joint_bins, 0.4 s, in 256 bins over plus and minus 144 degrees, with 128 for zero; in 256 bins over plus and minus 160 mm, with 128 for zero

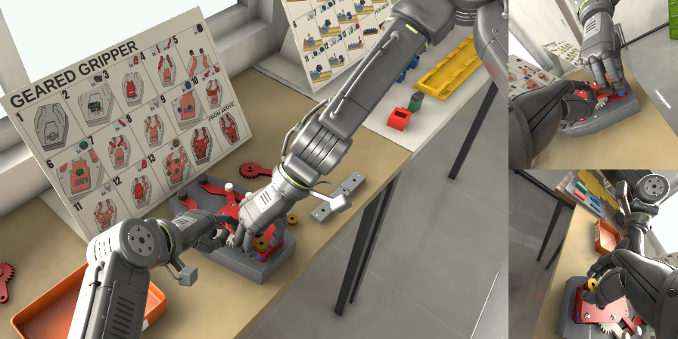R joints 124 29 -141 122 73 -15 41, 434 -43 78, -2 -1 -100, 49 87 -2, 26, tips 13 20 105, 20 59 105, 5 59 105, -8 34 56, -18 33 50. L joints 69 34 -77 89 112 -53 -35, 495 3 65, -21 -26 -94, -20 95 -22, 0, tips 27 -65 79, 24 -93 102, 4 -33 53, -8 -32 49, -19 -32 46. Torso joints 605. Base. Camera 200 315 701, 40 -57 -72, -81 -59 1

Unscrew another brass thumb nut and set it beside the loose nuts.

119 126 140 133 117 96 164 81 128 128 128 128 128 128 128 128 128 128 128 128 128 128 128 128 128 128 128 128 128 128 0 128 128 128 128 128 128 128 128 128 128 128 128 128 128 128 128 128 128 128
